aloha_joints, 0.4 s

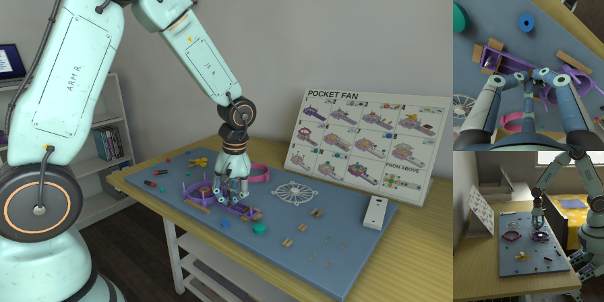R joints 12 13 122 16 37 -114, 362 -52 42, -2 13 -99, 2 99 13, 7, tips 0 -7 145, 12 7 147, -12 7 147. Torso joints 147. Base. Camera -111 -498 441, 67 64 -37, 67 -74 -6
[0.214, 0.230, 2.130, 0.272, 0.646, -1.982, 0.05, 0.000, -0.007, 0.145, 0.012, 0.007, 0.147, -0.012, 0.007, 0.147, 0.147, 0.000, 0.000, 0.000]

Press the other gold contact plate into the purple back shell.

[0.142, 0.189, 2.155, 0.062, 0.597, -1.747, 0.08, 0.000, -0.009, 0.145, 0.014, 0.008, 0.147, -0.014, 0.008, 0.147, 0.147, 0.000, 0.000, 0.000]
